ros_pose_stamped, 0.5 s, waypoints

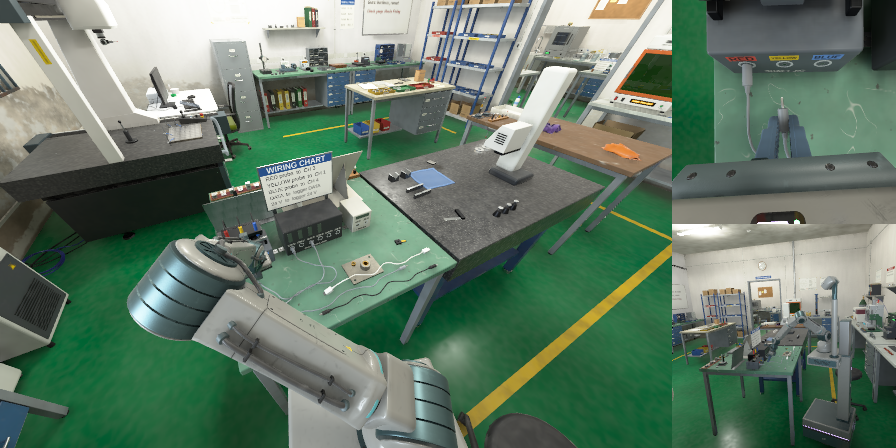R 540 333 64, 38 14 -92, 36 -93 0, 11. Base. Head -10 42. Camera 5 136 748, 73 -13 -67, -17 -98 0
pose: {position: {x: 0.5401, y: 0.3327, z: 0.0636}, orientation: {x: -0.962, y: -0.180, z: -0.203, w: 0.036}}
gripper: {position: 0.0115}
base: {forward: 0.0000, left: 0.0000, turn_left: 0.000}
head: {pan: -0.174, tilt: 0.733}

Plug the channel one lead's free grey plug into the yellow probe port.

pose: {position: {x: 0.5639, y: 0.3404, z: 0.0505}, orientation: {x: -0.967, y: -0.151, z: -0.204, w: 0.034}}
gripper: {position: 0.0003}
base: {forward: 0.0001, left: 0.0000, turn_left: 0.000}
